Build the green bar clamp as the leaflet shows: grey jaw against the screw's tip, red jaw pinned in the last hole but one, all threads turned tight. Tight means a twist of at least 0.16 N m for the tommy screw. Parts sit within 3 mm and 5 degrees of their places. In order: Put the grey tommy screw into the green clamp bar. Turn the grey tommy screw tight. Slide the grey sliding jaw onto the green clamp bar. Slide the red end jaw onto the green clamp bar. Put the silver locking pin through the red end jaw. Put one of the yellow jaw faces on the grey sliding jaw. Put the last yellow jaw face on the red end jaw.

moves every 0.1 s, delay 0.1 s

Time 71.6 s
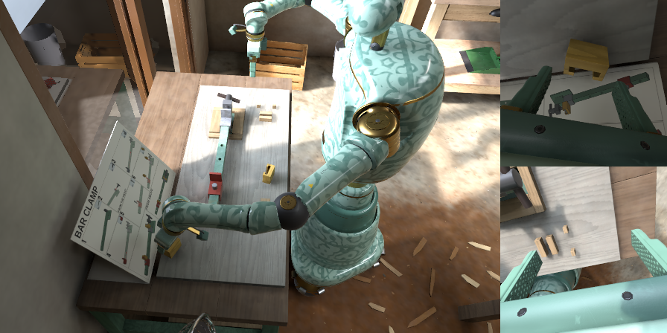C552 R507747571499600501508499600110e560697619 L444774395474595516451501413074e529707380

L501510500
L501515499500499501500
L501517499
L501516500
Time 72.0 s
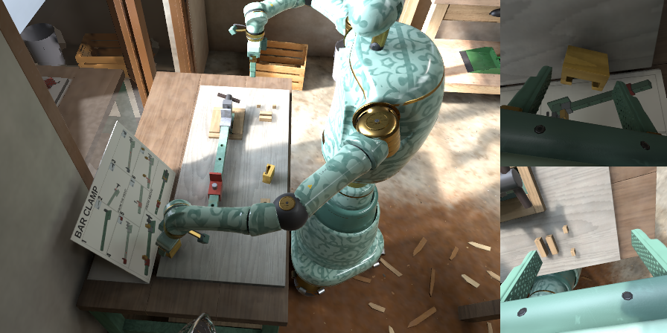C552 R507747571499600501508499600110e560697620 L444781395473595515452500412074e529710381

L500512500
L500508500
hold
hold
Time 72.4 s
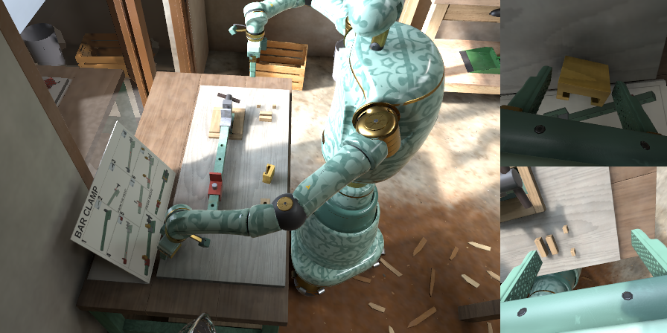C552 R507747571499600501508499600110e560697620 L444784395473595515452500412074e529712383

L501499500500500500460
L501499500500500500460
L500499500500500500460
L500499500500500500490
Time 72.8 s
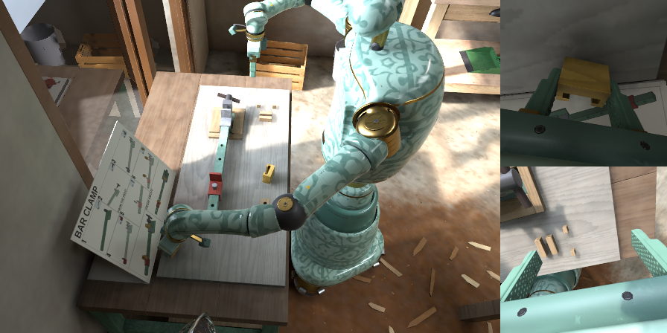C552 R507747571499600501508499600110e560697620 L444784395473595515452500412053e529712383

L500499500500500500490
L501500500500500500490
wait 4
R502499500 L500494500
R503498500 L500487499
L501477499
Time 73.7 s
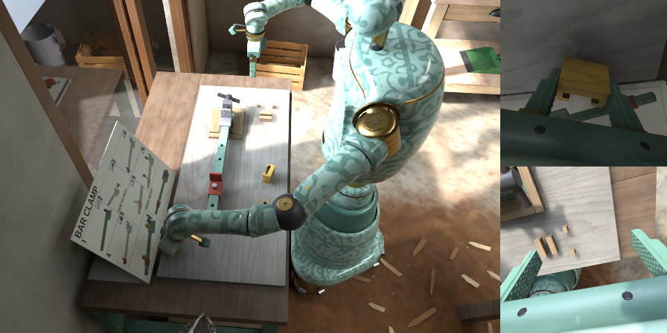C552 R508747571499600501508499600110e561697620 L444782395473595515452500412053e529711382

L502470500
R501500500500500499500 L501464501
L501463501
R500499500 L501464503500501500500
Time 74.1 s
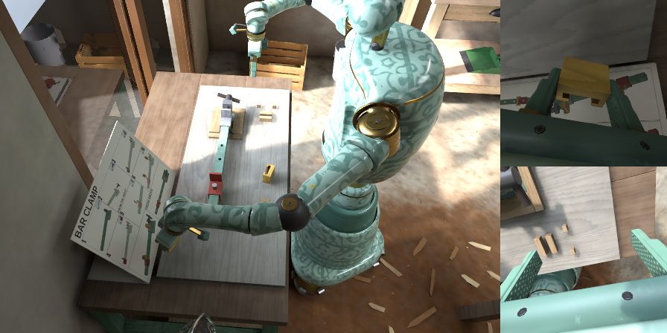C552 R508747571499600501508499600110e561697620 L444767395473595515452500412053e531704378

L503467508500502500500
L506475518500504500500
L509483529500507500500
L512491541500510500500
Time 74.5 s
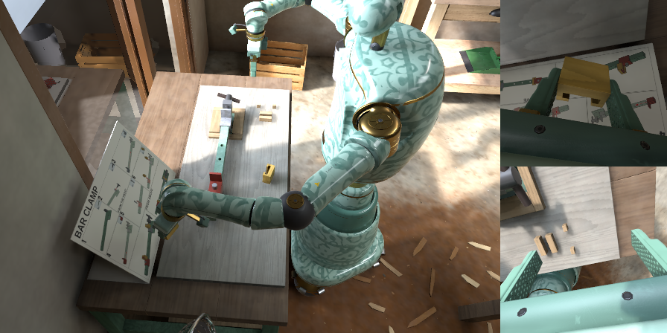C552 R508747571499600501508499600110e561697620 L446756402474595517446500416053e531699376

L514496549500512500500
L515499553501513500500
L516499554501514499500
L516499553500514499500
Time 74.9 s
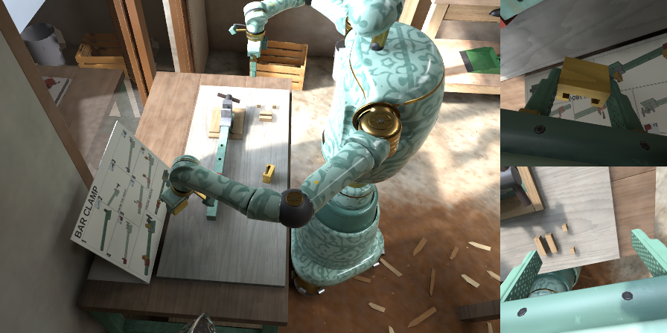C552 R508747571500600501508499600110e561697620 L452755425477595522431500427053e529699379

L516499553500513500500
L516499553501513500500
L516499553501513500500
L516499553500513500500
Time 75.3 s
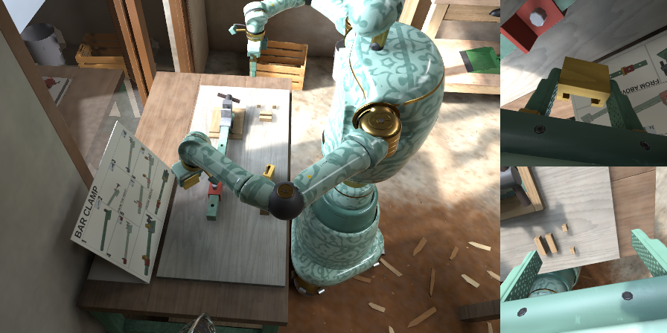C552 R508747571500600501508499600110e560697620 L459755448482595526418500442053e524699386

L516499553500513500500
L516499553500513500500
L515499552500513500500
L516499552500513500500
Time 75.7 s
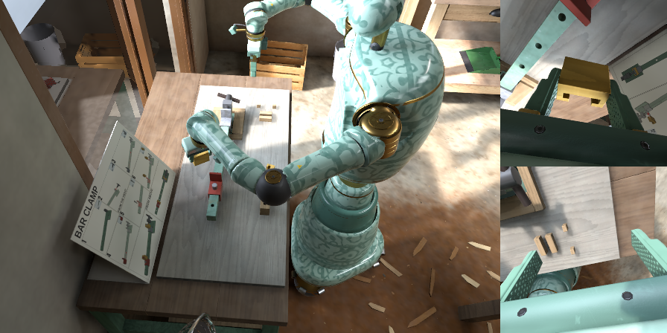C552 R508747571500600501508499600110e560697620 L464755468487595528410500457053e517700398

L516499553501513500500
L516498553501513500500
L516498552500513500500
L516499552500513501500
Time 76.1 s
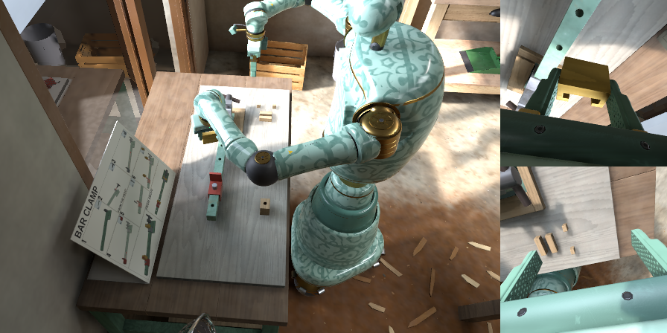C552 R508747571500600501508499600110e560697620 L471754491493595530403500476053e512699414

L516499553501513501500
L516499553501513500500
L515499551500513500500
L513502544500511501500
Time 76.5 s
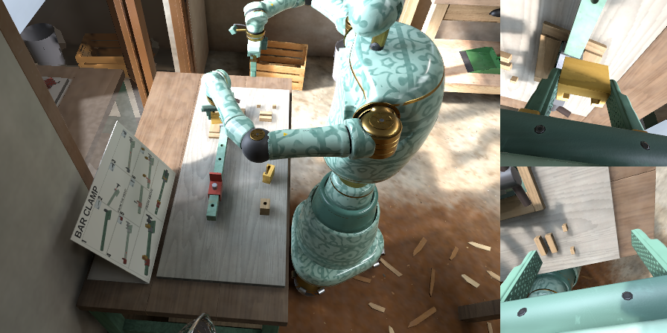C552 R508747571500600501508499600110e560697620 L478754517500595531400501498053e510699434

L511504535501509501500
L506503519
L502501505500501500500
hold
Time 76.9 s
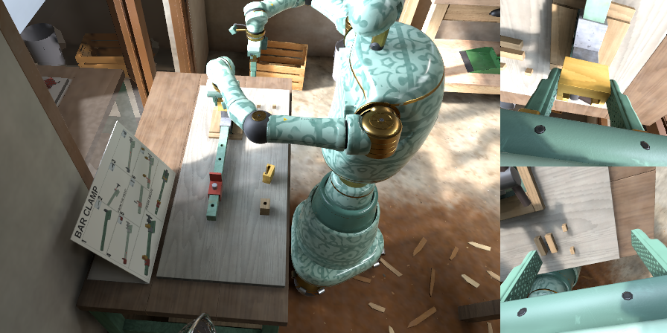C552 R508747571499600501508499600110e560697620 L481756527502595532400500506053e511700443

hold
L500501500
L501504501501500500500
L501508501
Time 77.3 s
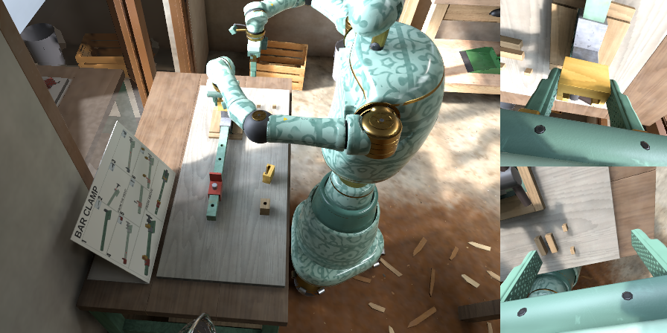C552 R508747571499600501508499600110e561697620 L481757527502595532400500506053e511700444

L500510500
L500514500
L501518500
L501519500
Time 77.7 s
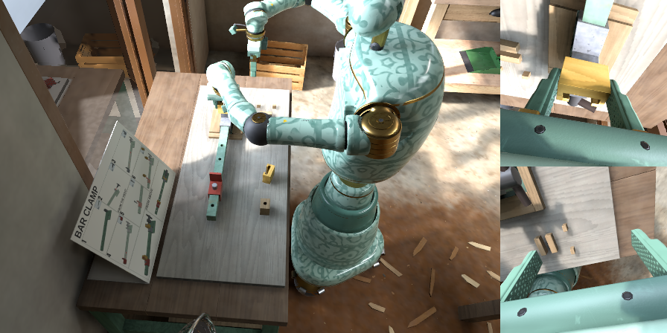C552 R508747571499600501508499600110e561697620 L481762527502595532400500506053e512704444

L500517500
L500512500
L500507500
hold
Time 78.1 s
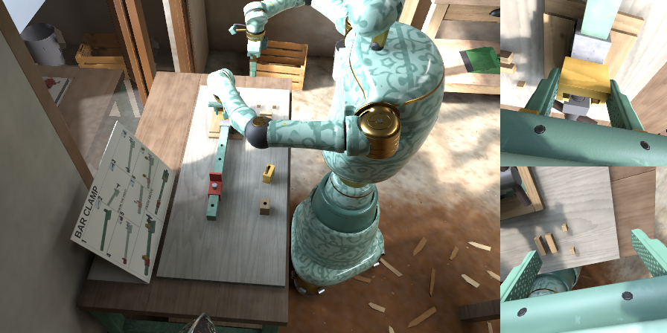C552 R508747571500600501508499600110e561697620 L481768527502595532400500506053e513707445

hold
hold
L500500500500500500516
hold
L500499500
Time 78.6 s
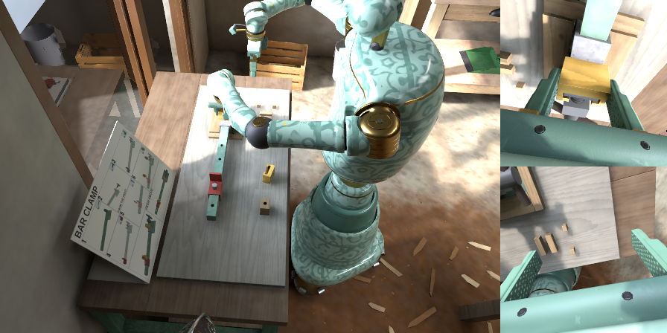C552 R508747571500600501508499600110e561697620 L481768527502595532400500506069e513707445

hold
L501492499
L501485499
L500475500
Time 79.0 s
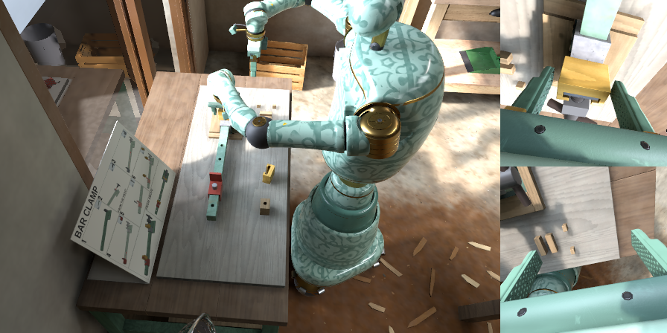C552 R508747571500600501508499600110e561697620 L481766527502595532400500506069e512705444

L501469500
L504470495499497500500
L507476488498493499504
L515492476497486497500
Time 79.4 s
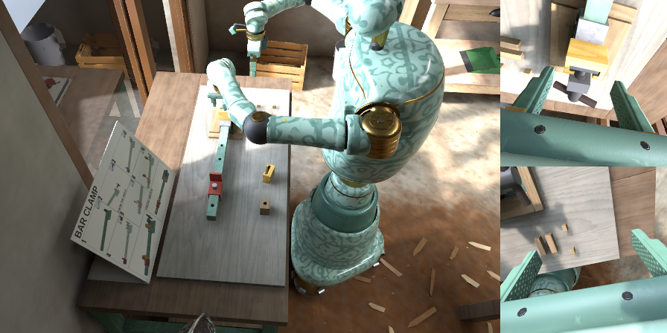C552 R508747571500600501508499600110e561697620 L482754526501595531400500503069e511698440

L523507464496478496500
L527515457494474496500
L529516455494474496500
L529517456494474495500
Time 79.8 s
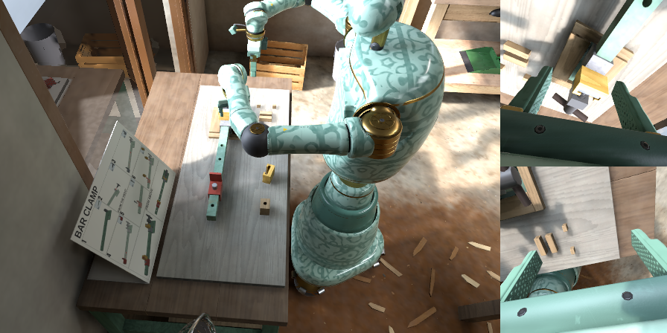C552 R508747571500600501508499600110e561697620 L492757510496597525404504471073e510699424

L529517456494473495500
L529517456493473495500e506511469
L530517456493474495500
L530517456493474495500
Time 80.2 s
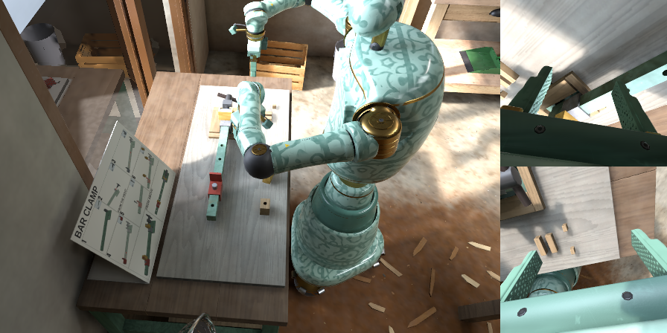C552 R508747571500600501508499600110e561697620 L504764492495599514424506436073e513704410

L530516456493474495500
L529516457494474495500
L526515461494476496500
L520511471495483497500
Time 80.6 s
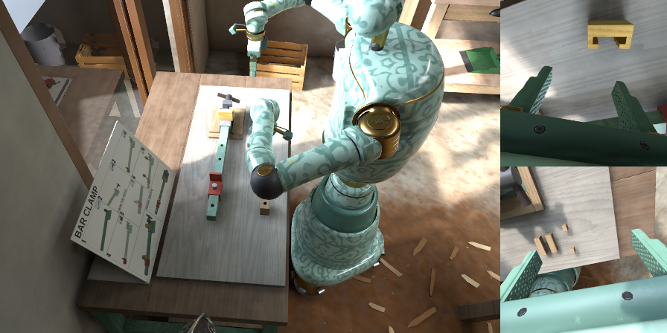C552 R508747571499600501508499600110e561697620 L516771473499600504454503411073e519708397

L513506482497490498500
L506503491498495499500
hold
L501500500
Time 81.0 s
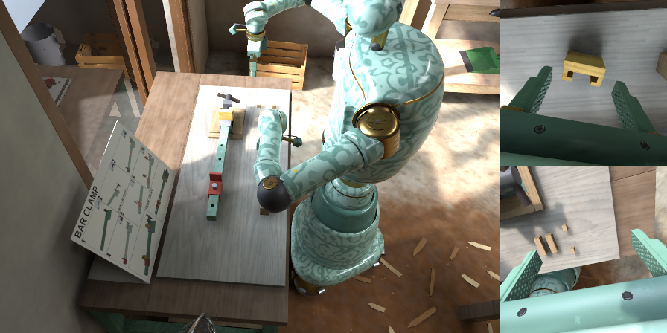C552 R508747571499600501508499600110e561697620 L521773467500600500467500406073e520709394

hold
hold
L500503500
L500506500
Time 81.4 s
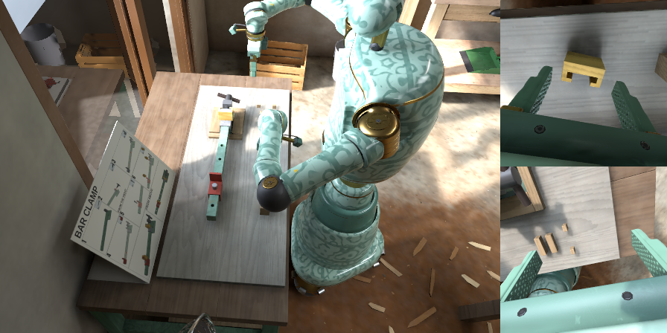C552 R508747571499600501508499600110e560697620 L521774467500600500467500406073e520709394

L501511500
L501516501
L500518501
L500517500500499499500
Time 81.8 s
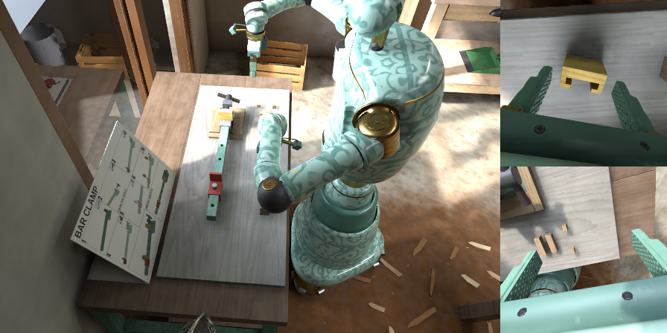C552 R508747571499600501508499600110e560697620 L521779467501600500467500406073e521713395

L501513500
L501508500
hold
L500500500
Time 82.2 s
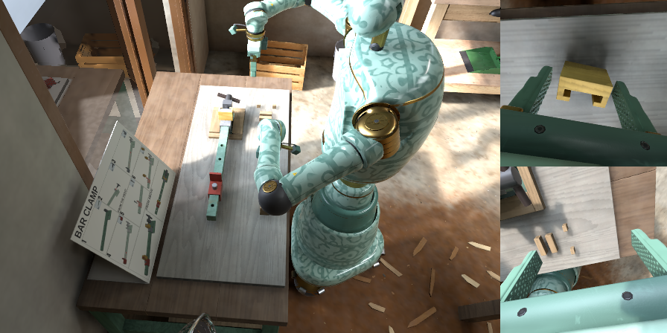C552 R508747571499600501508499600110e560697620 L521784467502600500467500405073e522715395

L500499500500500501460
L500499500500500501460
L500500500500500500460
L500500500500500500490
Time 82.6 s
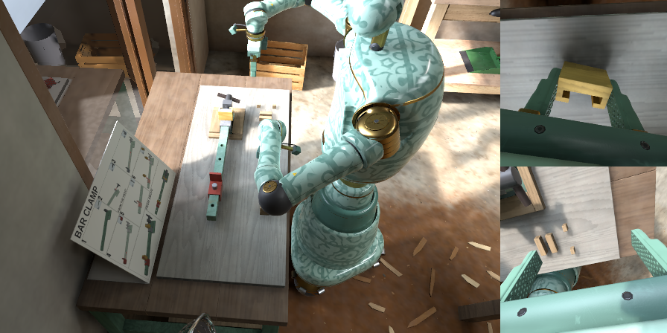C552 R508747571499600501508499600110e560697620 L521784467501600500467500405053e522715395

L500499500500500500490
L500499500500500500490
hold
L501500500
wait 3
L499489499500499500500
L497479499500496500500
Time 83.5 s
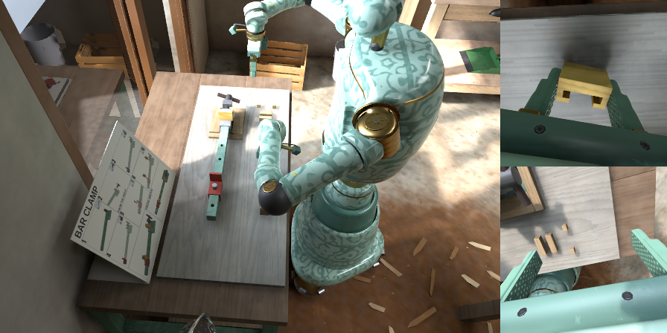C552 R508747571500600501508499600110e560697620 L521784467501600500468500405053e521714395

L489476496500487500500
L480477494500477500500
L476478493500471500500
L475478492500470500500
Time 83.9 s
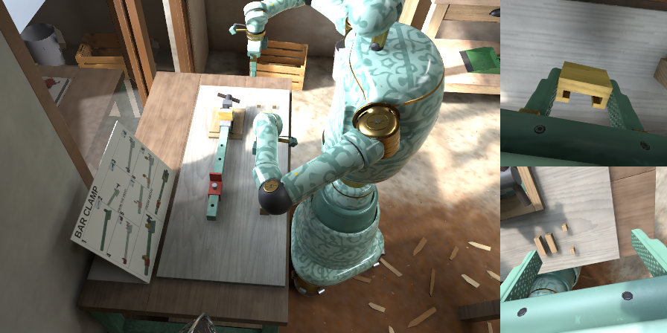C552 R508747571499600501508499600110e560697620 L514773465501600500497500400053e522710392

L474478492500469500500
L474478492500470500500
L474478492500470501500
L474478492499469501500
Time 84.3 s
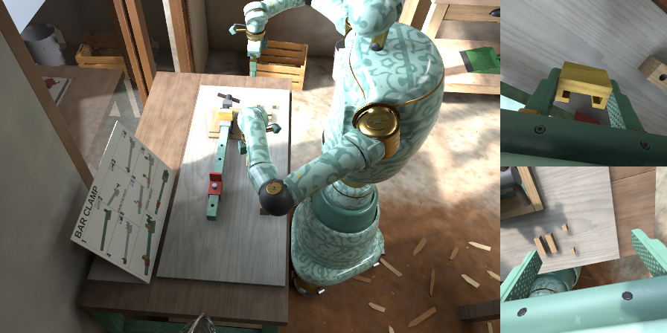C552 R508747571499600501508499600110e560697620 L504764462501600501537501407053e522707390

L474478492499469500500
L474478493500470500500
L474478493500470501500
L474478492500470501500
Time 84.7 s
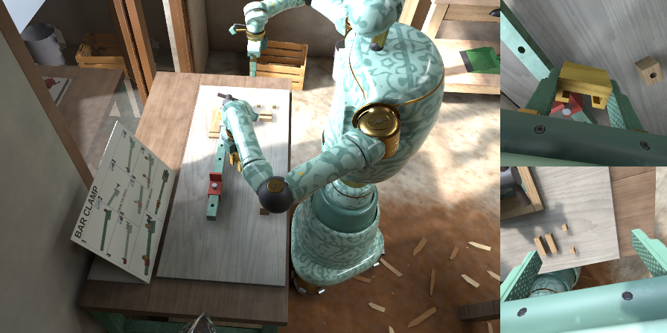C552 R508747571499600501508499600110e560697620 L491754458501600501578500438053e521703391

L474478492500469501500
L475479492500470500500
L478484493500474500500
L481492494500478501500
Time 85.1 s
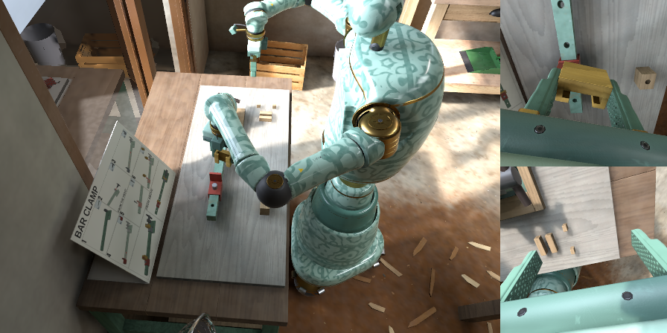C552 R508747571499600501508499600110e560697620 L480745454501600501597499477053e519700393

L487503496499485501500
L493513498500491500500
L497521499
L499523500500499501500
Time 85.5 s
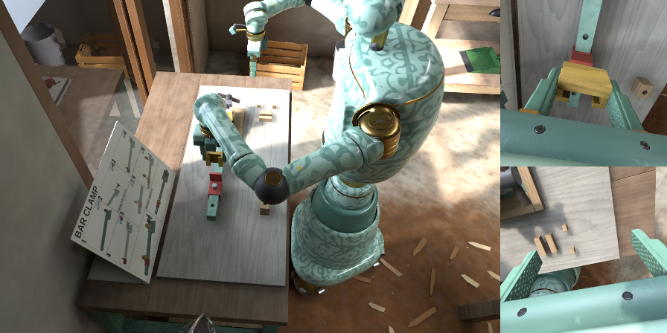C552 R508747571499600501508499600110e560697620 L476749453501600501600499494053e519703394

L501519500
L501511500
L501505500
L500501500
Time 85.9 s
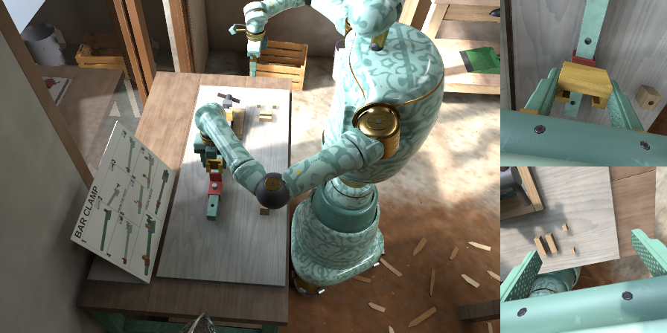C552 R508747571499600501508499600110e560697620 L476756453500600501600500494053e520706394

hold
hold
L501501500
L501503500
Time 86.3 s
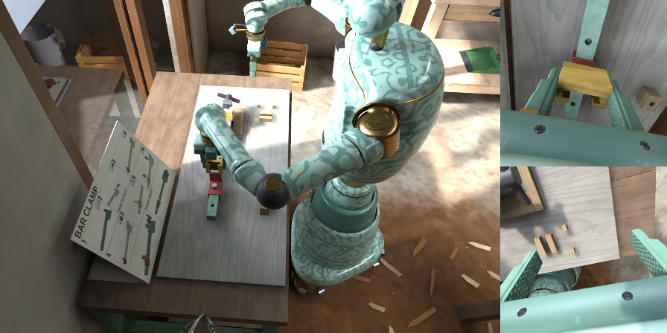C552 R508747571499600501508499600110e560697620 L476756453500600501600500494053e520707394

L500505500500500499500
L500507500
L501509500
L501511500
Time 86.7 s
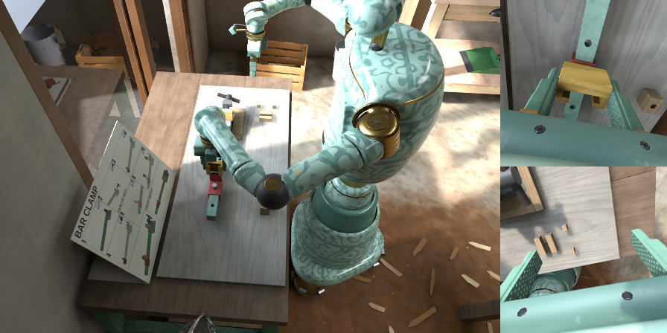C552 R508747571500600501508499600110e560697620 L476760453501600501600499494053e520708395

L500515500
L500518500
L501517500
L500514500
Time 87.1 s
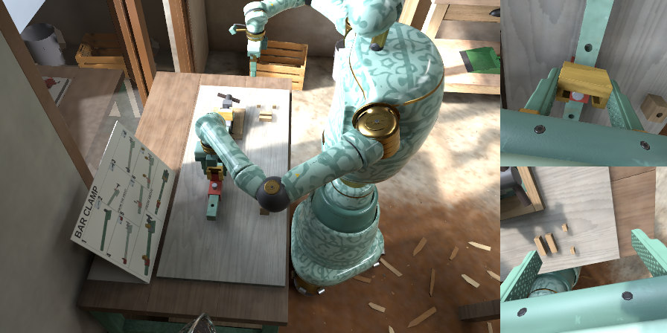C552 R508747571500600501508499600110e560697620 L476767453501600501600499494053e521712395

L500510500
L500505500
L501502500
hold
hold
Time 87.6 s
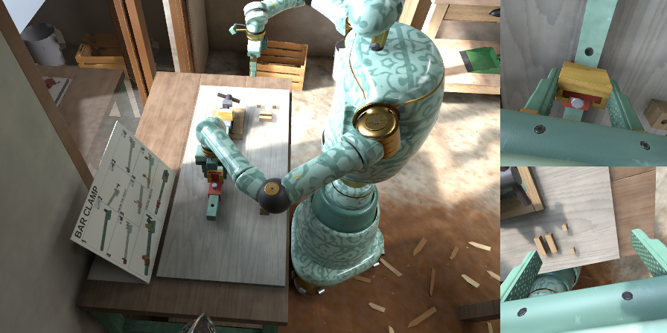C552 R508747571499600501508499600110e560697620 L476770453501600501600499494053e521714396

L500500500500500500517
hold
L501499499
L501498499
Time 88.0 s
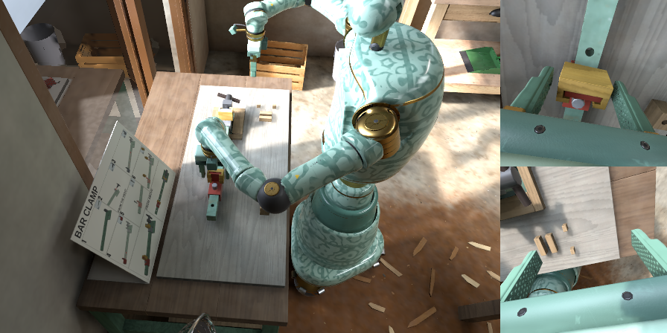C552 R508747571500600501508499600110e560697620 L476770453501600501600499494070e521714396

L501493500
L501486500
L505476500
L511469499
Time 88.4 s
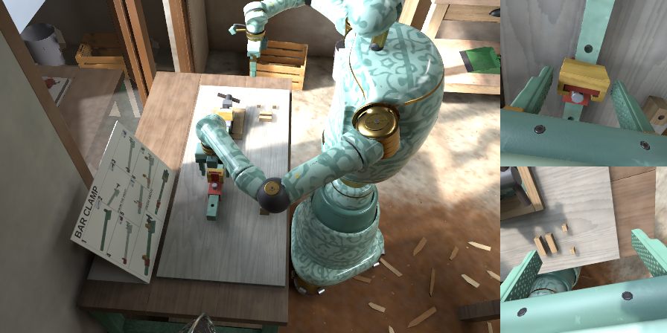C552 R508747571500600501508499600110e560697620 L477762453500600501600500494070e521711395

L524468498
L535470497
L540472496
L539475497
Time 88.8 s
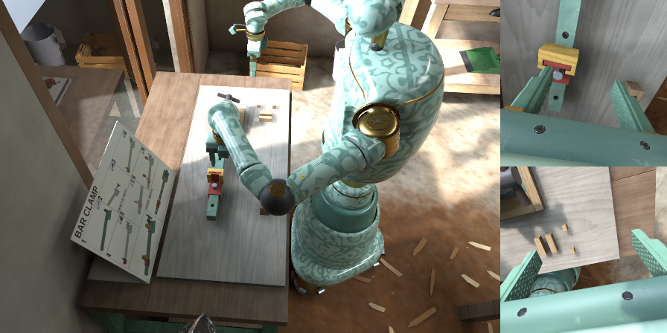C552 R508747571500600501508499600110e560697620 L489750452500600501600500494070e523705388

L529481498
L518488498
L509495499
hold
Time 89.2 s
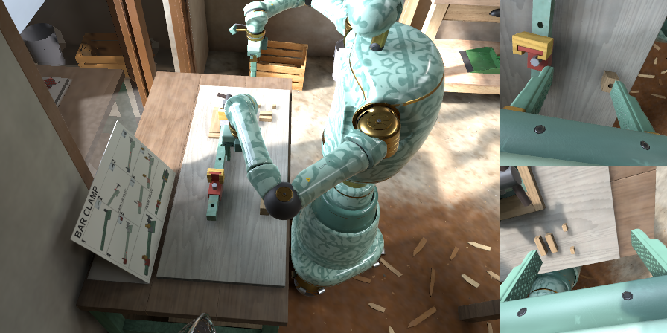C552 R508747571500600501508499600110e560697620 L498745451500600501600500494070e525703384

hold
hold
hold
hold
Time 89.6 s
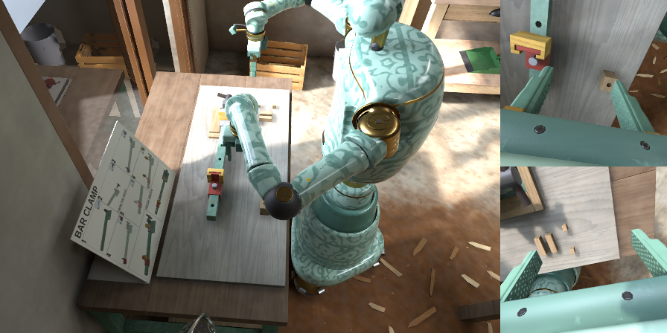C552 R508747571499600501508499600110e560697620 L498745451501600501600499494070e525703384

hold
hold
hold
hold
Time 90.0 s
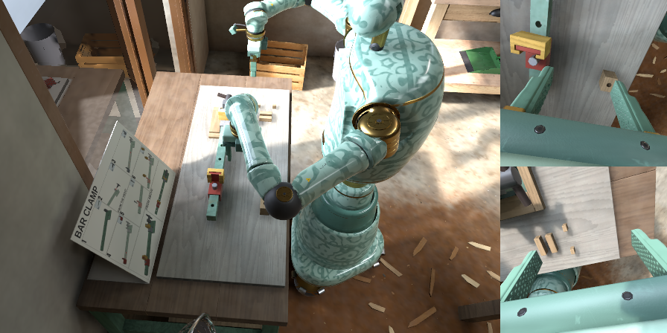C552 R508747571499600501508499600110e560697620 L498745451501600501600499494070e525703384

done
